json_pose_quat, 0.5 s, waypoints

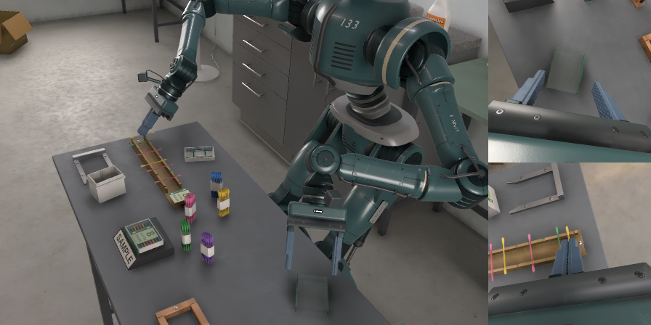R 578 -221 45, 63 -2 -78, -3 -100 -1, 0. L 468 432 50, 40 50 -77, 81 -59 3, 78. Base. Camera 920 930 734, -42 -71 -56, -87 49 3
{"right": {"position": [0.578, -0.221, 0.045], "rotation": [0.003, 0.942, -0.017, 0.334], "gripper": 0.000}, "left": {"position": [0.468, 0.432, 0.050], "rotation": [0.143, -0.837, -0.429, -0.310], "gripper": 0.078}, "base": [0.000, 0.000, 0.000]}

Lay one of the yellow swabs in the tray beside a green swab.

{"right": {"position": [0.492, -0.134, 0.051], "rotation": [0.051, 0.932, -0.139, 0.330]}}
